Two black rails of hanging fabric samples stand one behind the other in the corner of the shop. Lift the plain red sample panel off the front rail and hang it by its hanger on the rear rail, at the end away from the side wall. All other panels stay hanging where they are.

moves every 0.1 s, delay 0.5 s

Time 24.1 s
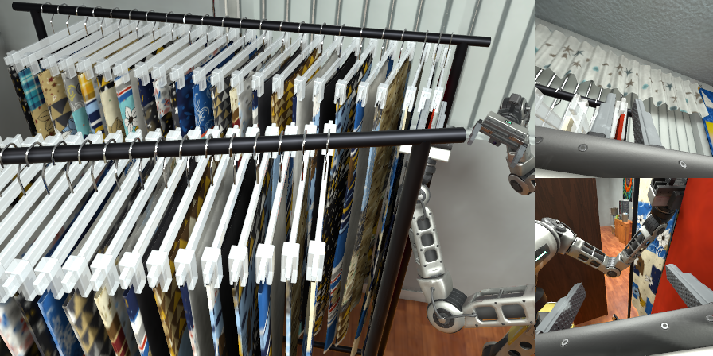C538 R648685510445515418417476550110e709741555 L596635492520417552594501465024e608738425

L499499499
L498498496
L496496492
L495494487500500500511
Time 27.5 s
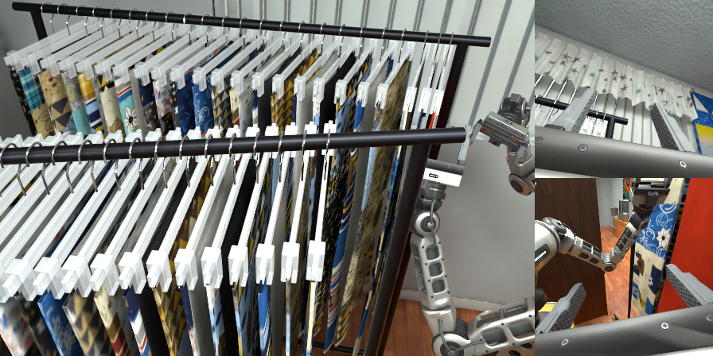C538 R648685510445515418417476550110e709741555 L595635470520417552593501464078e605740406

done
